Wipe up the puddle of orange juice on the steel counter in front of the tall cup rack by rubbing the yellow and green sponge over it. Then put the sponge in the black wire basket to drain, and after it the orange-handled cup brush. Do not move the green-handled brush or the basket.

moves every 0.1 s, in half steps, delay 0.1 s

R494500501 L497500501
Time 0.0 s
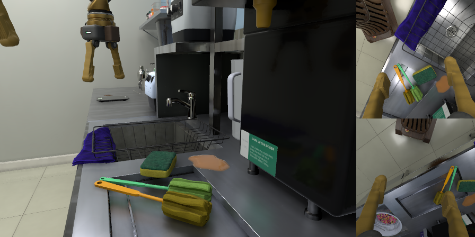C514 R436492328500600500546500589100e375454284 L454510413498600500546501589100e389426382

L501502498501494498500
L508510496502484497500
L517518490502472494500
L525524485503462492500
L529530483504456491500
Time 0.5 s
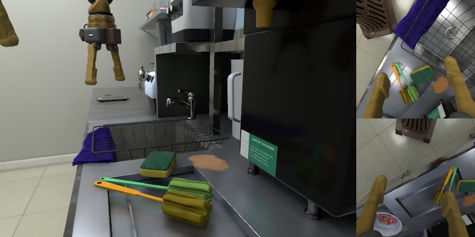C514 R436492328500600500546500589100e375454284 L456512412500600501538499592100e390427380

L530532482504452491500
L531532480504452491500e547538467
L531532480504450491500e543534476
L532532481505450489500e543530483
L532534481505450489500e543532483
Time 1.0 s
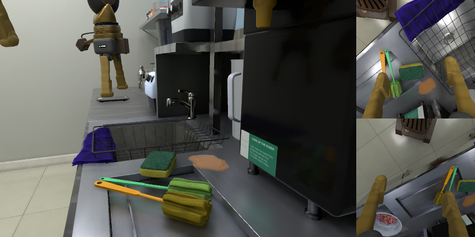C514 R436492328500600500546500589100e375454284 L462519408505600505506495600100e395431374

L531534480505450489500e544532482
L531534480504450491500e544536482
L531532480504450491500e545538480
L530532482505450489500e547540481
L530532482505450489500e546542478
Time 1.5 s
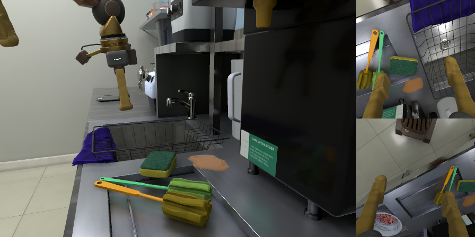C514 R436492328500600500546500589100e375454284 L469525404508599511472492596100e399435372

L531532480503450488500e546544478
L531534480503450488500e549548478
L531534480502450489500e549550478
L531534480504452491500e549552478
L531532480504452491500e549554478
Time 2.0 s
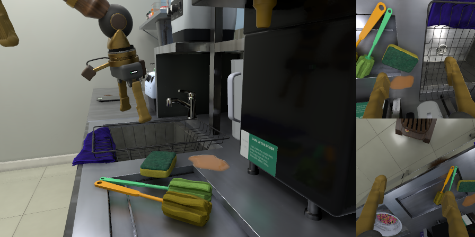C514 R436492328500600500546500589100e375454284 L475532400510598517441492580100e404439369

L530532482505450489500e549556478
L530532482505450489500e550558481
L530532482505450489500e549560482
L530534482504450491500e550564483
L530534482504450491500e551566486
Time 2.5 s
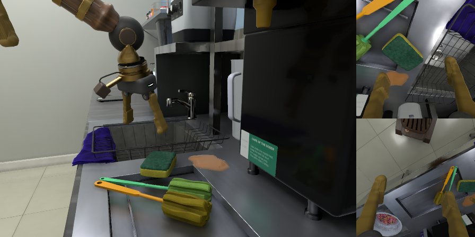C514 R436492328500600500546500589100e375454284 L482539396510597524417494556100e409446365

L530534482505450489500e551566489
L528532480505452489500e551564493
L524528483504458491500
L518520488503468492500
hold
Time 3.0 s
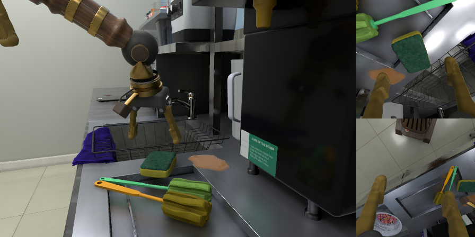C514 R436492328500600500546500589100e375454284 L488545392507595530404498527100e415454363

L501504498499490497500
hold
hold
hold
hold
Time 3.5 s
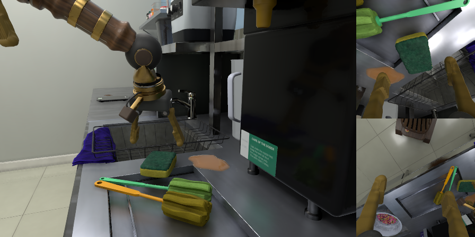C514 R436492328500600500546500589100e375454284 L489547391506595531402500521100e417457362

hold
hold
L495496504
hold
hold
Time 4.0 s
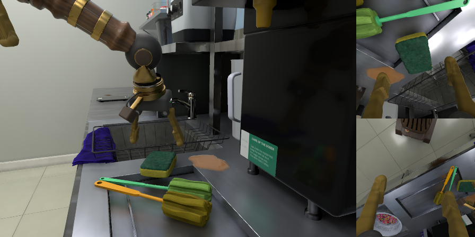C514 R436492328500600500546500589100e375454284 L489546391506595531402500521100e417457363

hold
L496502502
L499522509
L500546517
L503566524
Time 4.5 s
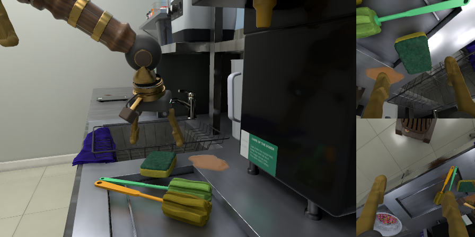C514 R436492328500600500546500589100e375454284 L489548392506595531402500521100e417457363

L504574527
L500568524
L500556522
L498538513
hold
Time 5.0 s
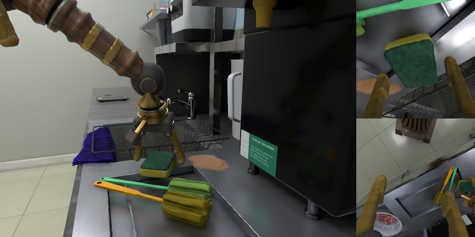C514 R436492328500600500546500589100e375454284 L490561396506595531402500521100e423463365

hold
L496500502498498499460
L496498502500498500460
L496498502500500500460
L497498501500500500463
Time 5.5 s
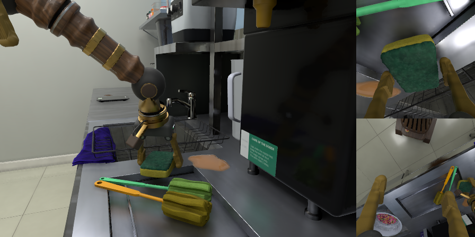C514 R436492328500600500546500589100e375454284 L490563397506595530402500520075e424464365

L497498501
hold
hold
hold
L509474504500508500500
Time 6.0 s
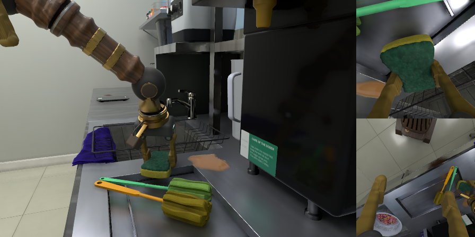C514 R436492328500600500546500589100e375454284 L490563397506595531402500520049e424464365

L524452504500518500500
L537444506498530499500
L543454505498538499500
L538472504500542500500
L534484504501546498500
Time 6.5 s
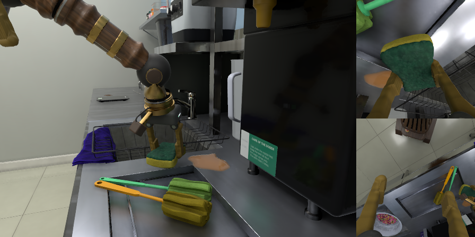C514 R436492328500600500546500589100e375454284 L497555397511595528408500538049e425460369

L534492504501548498500
L538494504499548497500
L541498504498548499500
L544498506498548499500
L541498504500548500500
